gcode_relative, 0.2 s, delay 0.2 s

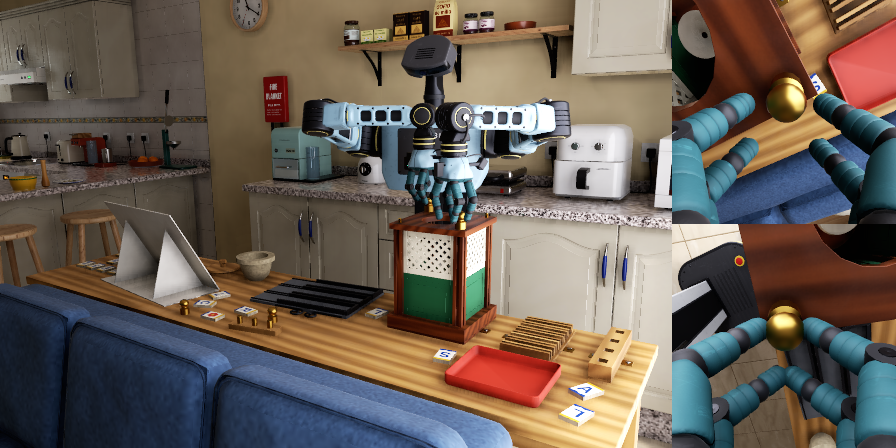R 339 40 302, 0 0 -100, 93 -37 0, 20, tips 19 -17 130, 19 19 130, -19 6 126, -19 -5 126. L 552 161 302, 0 0 -100, 68 73 0, 39, tips 19 27 131, 19 -28 131, -19 -27 131, -19 27 131. Base. Camera 1861 415 556, -90 -38 -20, -38 92 -2

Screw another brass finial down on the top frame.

T1 G91 G1 X-2.3 Y7.7 Z-0.1 A0.0 B0.0 C-24.8 S4.7
T2 G91 G1 X0.0 Y7.9 Z-0.2 A-0.1 B0.0 C23.8 S38.5
